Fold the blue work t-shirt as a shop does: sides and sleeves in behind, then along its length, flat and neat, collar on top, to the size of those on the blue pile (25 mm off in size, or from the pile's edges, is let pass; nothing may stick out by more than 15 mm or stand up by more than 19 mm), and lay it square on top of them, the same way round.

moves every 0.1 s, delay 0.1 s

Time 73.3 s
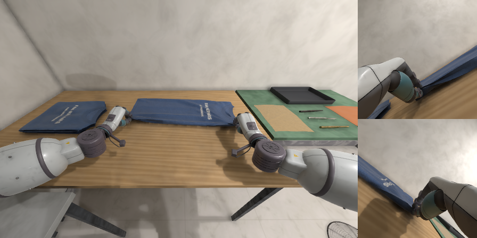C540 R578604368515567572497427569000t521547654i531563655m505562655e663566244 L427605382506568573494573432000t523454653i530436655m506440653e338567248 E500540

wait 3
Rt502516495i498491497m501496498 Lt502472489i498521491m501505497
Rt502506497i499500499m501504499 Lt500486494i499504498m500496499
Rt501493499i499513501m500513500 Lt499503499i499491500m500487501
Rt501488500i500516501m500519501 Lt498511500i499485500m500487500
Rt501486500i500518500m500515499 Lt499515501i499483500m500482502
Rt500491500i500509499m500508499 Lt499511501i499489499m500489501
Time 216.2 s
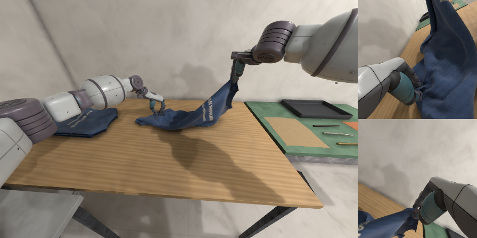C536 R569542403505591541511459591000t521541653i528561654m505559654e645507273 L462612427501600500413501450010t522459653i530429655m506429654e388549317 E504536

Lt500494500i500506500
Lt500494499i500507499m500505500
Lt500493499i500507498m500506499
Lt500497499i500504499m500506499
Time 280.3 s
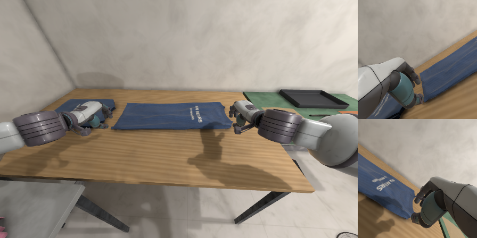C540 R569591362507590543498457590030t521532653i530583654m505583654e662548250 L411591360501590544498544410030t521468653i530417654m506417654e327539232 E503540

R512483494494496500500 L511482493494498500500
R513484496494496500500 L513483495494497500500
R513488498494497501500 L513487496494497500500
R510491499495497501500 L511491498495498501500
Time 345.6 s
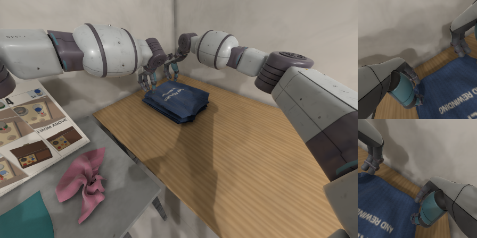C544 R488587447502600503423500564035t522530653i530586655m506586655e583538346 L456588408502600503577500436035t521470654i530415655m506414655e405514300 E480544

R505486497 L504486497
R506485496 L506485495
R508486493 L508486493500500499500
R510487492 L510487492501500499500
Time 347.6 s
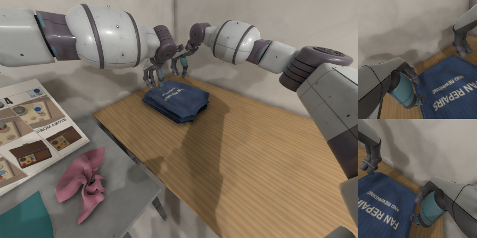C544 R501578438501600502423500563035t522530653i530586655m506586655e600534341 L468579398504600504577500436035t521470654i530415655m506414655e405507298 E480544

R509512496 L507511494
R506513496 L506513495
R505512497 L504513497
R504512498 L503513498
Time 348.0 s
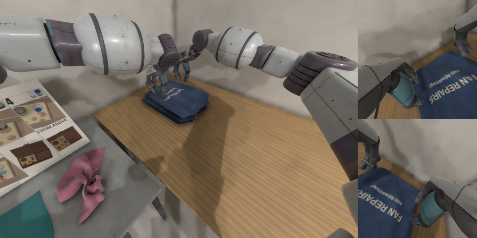C544 R505583436501600502423500563035t522530653i530586655m506586655e604537339 L471584395504600504577500436035t521470654i530415655m506414655e406509299 E480544

R502513499 L502513499
R500513499 L501513499
R500514499 L501514499e502504502
R500514500e501503500 L501514499
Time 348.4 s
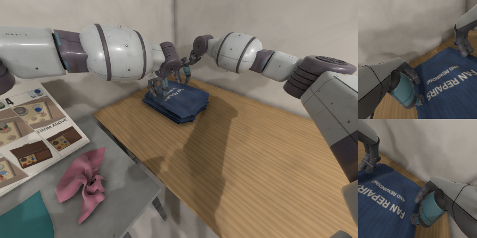C544 R506589435501600502423500564035t522530653i530586655m506586655e605539339 L472590395504600504577500436035t521470654i530415655m506414655e406512300 E480544

R501515500 L501514499
R501512500 L500513500
R500512499 L500512500
R500509500 L500509500
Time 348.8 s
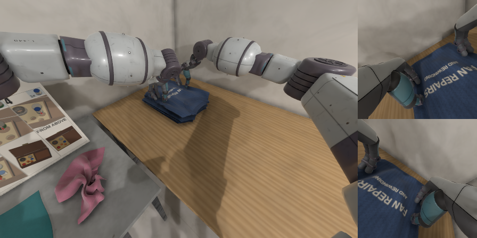C544 R506594435501600502423500564035t522530653i530586655m506586655e606541338 L472595394504600504577500436035t521470654i530415655m506414655e407514301 E480544

R500507500 L500506500
L500504500
R500505500
L500504501
hold
Lt500500499
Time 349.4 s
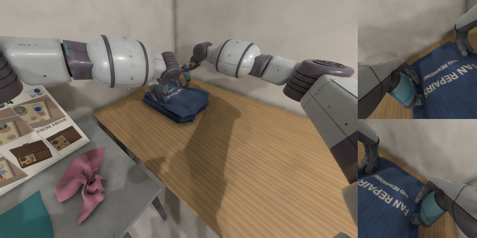C544 R506595436501600502423499564035t521530653i529586655m506585654e606542339 L472597395504600504577500436035t522470653i530415655m506414654e407515301 E480544

Ri501499499
Lm499500500
Lt499500500
R500501500 L500500500
R500498501 L500497500
R500493501i500500501 L499492501
R500488500m500501500 L499487501i499499500m501500500e501491499
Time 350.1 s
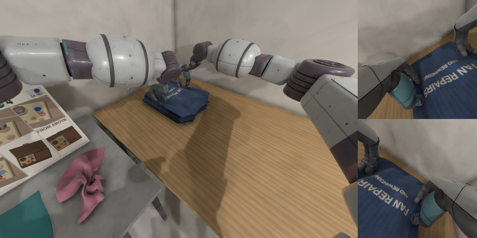C544 R506595435501600502423500564034t521530653i530585654m506585654e606542338 L472596394504600504577500436035t521470653i530415655m505415654e407515301 E480544

R500483500 L500483500e502488499
R500481500 L501481499i500499500e501489499
R500483499 L500483499i501500500e500491498
R500483500m500499500 L500484500t501500500
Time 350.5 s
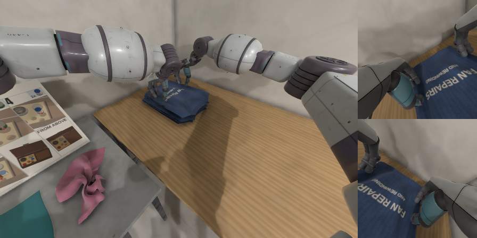C544 R506589435501600502423500564035t521530653i530585655m506586654e605539339 L472590395504600504577500436035t521470653i529414655m506415654e407511300 E480544

R502484499 L502484499i500501500
R504484497 L504484497
R505485494499500500500 L506485495
R507484493 L508485494
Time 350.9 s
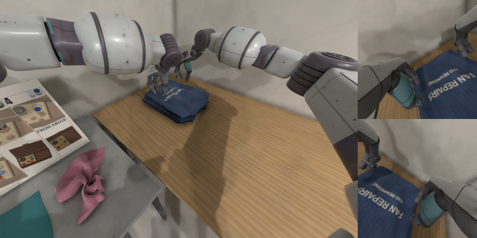C544 R507582434501600502423500563034t521530653i530585655m506585654e606537338 L473582394504600504577500436035t522470653i530414655m506415654e407508299 E480544

R509485492e511491495 L509485493e504488500
R510486490500500501500 L511486491501500500500
R511486489 L513486490
R513488488499500500500 L514488489
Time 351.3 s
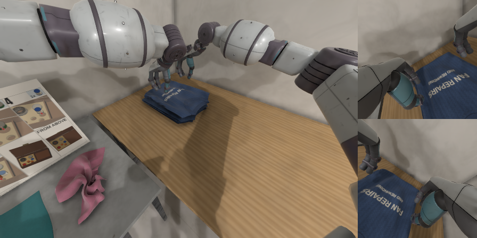C544 R510575431501600501423500564034t521530653i530585655m506585654e611534336 L477576391504600505577500436035t522470653i530415655m506415654e408503298 E480544

R512489489 L513489491
R511491490 L511492491500500499500
R508493492499500501500 L509494493
R505496494 L506496495
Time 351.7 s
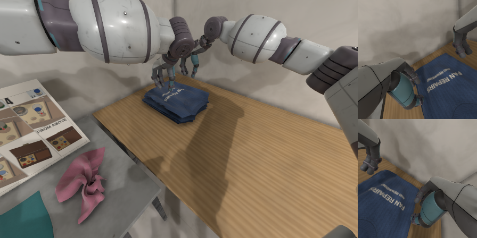C544 R515570426501600501423500564034t521530653i530585655m506585654e617532333 L483571386504600506577500436035t522470653i530415655m506415654e409501298 E480544

R503499497 L503498498
hold
L500500500
hold
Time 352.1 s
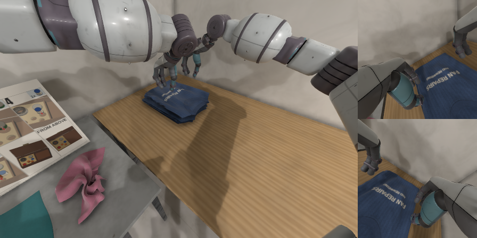C544 R517569424500600500423500564034t521530653i530585655m506585654e619532331 L484570385505600506577500436035t522470653i530415655m506415654e410501299 E480544

R500499500t500499500i500502500m500502500 Lt500502500i500497500m500497500
R503497498t500495500i500505500m500505500 L503498498t500506500i500494500m500494500
R506496495t500492500i500508500m500508500 L506496495t500509500i500491500m500491500e503493499
R511493491t500489500i500510500m500510500 L510492491t500511500i500489500m500489500
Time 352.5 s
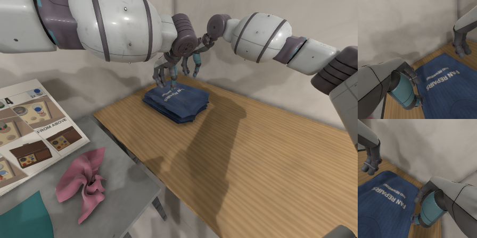C544 R517569424500600500423500564037t521529653i530587655m506587654e619532331 L485570385505600506577500436039t521472653i530412655m506412654e410500298 E480544

R515490488t500489500i499511500m500511500 L513489487t500511500i500489500m500489500
R519487485500501500500t500488500i499511500m500511500e519493487 L517487484500501500500t500512500i500489500m500489500
R522486483t500488500i500511500m500511500 L519487482t500512500i500489500m500489500
R524486482500501500500t500488500i500511500m500511500 L520487481500501500500t500512500i500489500m500489500
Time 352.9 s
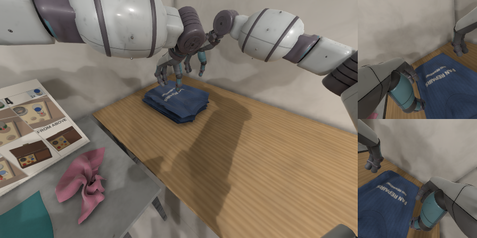C544 R523565419500600500423500564063t521516653i530600655m506600654e625530327 L490565380505600506577500436065t521485653i530399655m506399655e412497298 E480544

R524487481499502500500t500488500i500512500m500512500 L520487481499501500500t500512500i500489500m500489500e510489500
R524489481t500489500i500512500m500512500 L521489481499502500500t500511500i500489500m500489500e511488500
R524490481499501500500t500489500i500511500m500512500 L521490481t500511500i500489500m500488500e510490500
R525492481500502500500t500489500i500509500m500511500 L520492480500502500500t500509500i500490500m500488500e510493501
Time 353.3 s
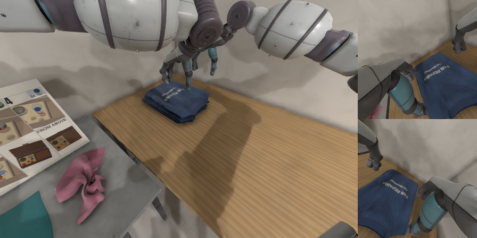C544 R534559411500600500425500566092t521502654i530614655m506614655e635529319 L499560371505600506575500434094t521499653i530385655m506385655e416492298 E480544

R525493481500502500500t500489499i500506500m500511500 L519493480t500511499i500490499m500489500e509494501
R525493481499502500500t500491498i500507499m500509500 L519493480499502500500i500493499m500492500e510494501
R526494481499502500500i500506499 L520494480499503500500e511494501
R527494481499503500500 L519494481499503500500e510495501
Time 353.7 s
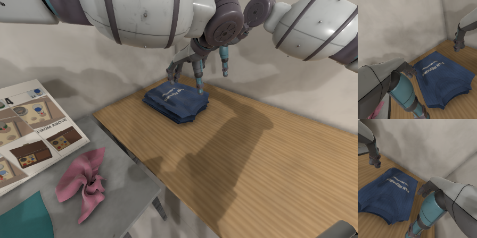C544 R545556402500600501427499568118t521488652i530625655m506628655e645529310 L508557363505600506574500432119t521512652i530371654m506371655e420489298 E480544

R527494480499503500500 L519494481500503500500e510495501
R527494479500503500500 L519495480500503500500e510495501
R527495480500503500500 L519495479500503500500e510493500
R527496480499503500500 L518496480499503500500
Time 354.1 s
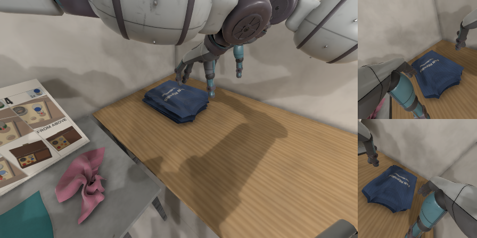C544 R557553393500600501430499571119t521486652i530627654m506630655e654529299 L516554354505600506570500429119t521513652i530371654m506370655e424487299 E480544

R526497480499503500500 L517497482499504500500
R524498483499503499500 L515499484500504500500
R520499486499503499500 L512499486500503500500
R514499489500502500500 L509499490
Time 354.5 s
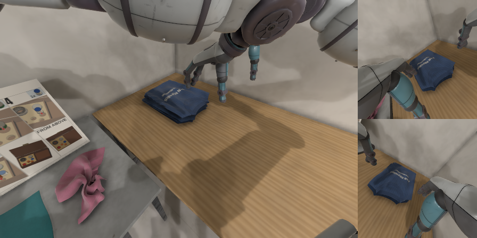C544 R568552385500600500433500574119t521486652i530627654m506630655e661530288 L524553346505600505566500425119t521513652i530371654m506370655e428485299 E480544

R510499493500501500500 L506500494499501500500
R505500497 L503500497
hold
hold
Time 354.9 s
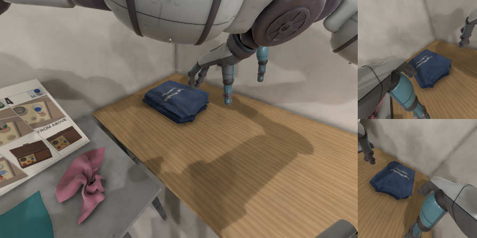C544 R573552382500600500435500576119t521486652i530627654m506630655e663531283 L527553343505600505565500424119t521513652i530371654m506370655e430485299 E480544

hold
hold
hold
hold
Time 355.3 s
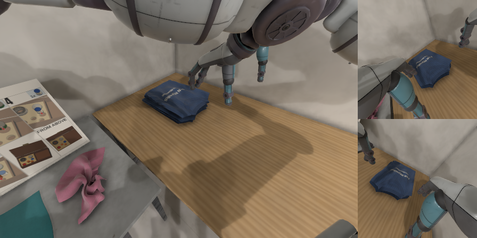C544 R573552381500600500435500576119t521486652i530627654m506630655e663531283 L527553343505600504565500424119t521513652i530371654m506370655e430485299 E480544

R500500500
hold
hold
hold
